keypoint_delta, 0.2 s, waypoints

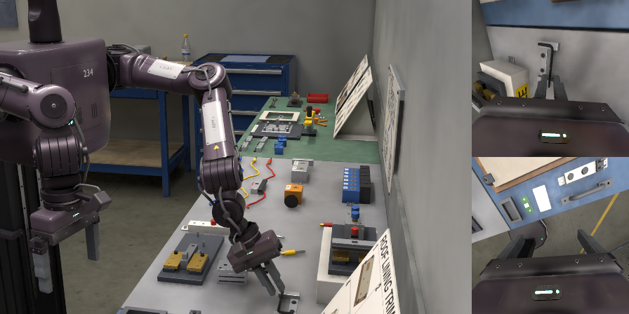R -289 483 864, 0 100 0, -43 0 -90, 110. L 85 658 1089, 49 87 -10, -85 50 17, 13. Base. Camera 694, 0 31 95, 100 1 0

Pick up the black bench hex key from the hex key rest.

R500500500500500500500500500 L504506500 B500500500
